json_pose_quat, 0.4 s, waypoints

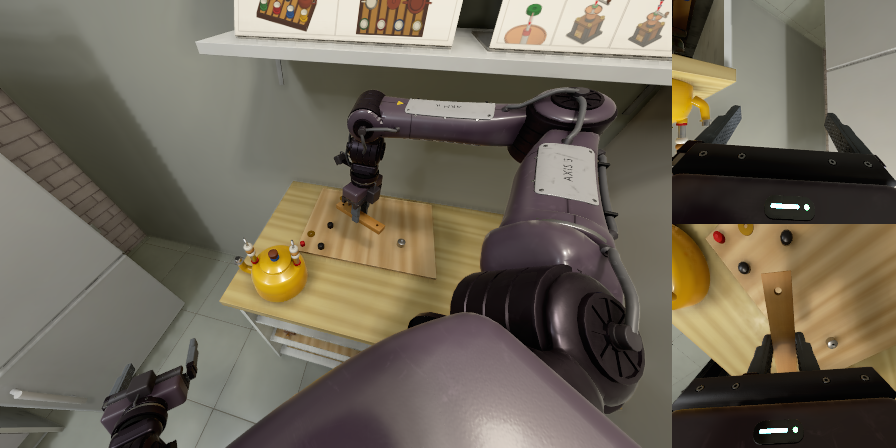R 450 -364 183, 0 0 -100, 21 -98 0, 28. L 426 202 85, 88 -9 -47, 16 98 9, 110. Base. Head -35 48. Camera 118 -47 648, 55 -38 -74, -57 -82 0
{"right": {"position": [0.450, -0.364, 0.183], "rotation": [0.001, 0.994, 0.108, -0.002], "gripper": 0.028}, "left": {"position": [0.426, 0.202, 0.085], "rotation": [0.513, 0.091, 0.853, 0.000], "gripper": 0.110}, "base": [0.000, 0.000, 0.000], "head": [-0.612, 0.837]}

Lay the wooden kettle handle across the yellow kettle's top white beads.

{"right": {"position": [0.513, -0.231, 0.233], "rotation": [0.001, 0.943, 0.333, -0.001], "gripper": 0.001}, "left": {"position": [0.427, 0.202, 0.085]}, "head": [-0.610, 0.837]}
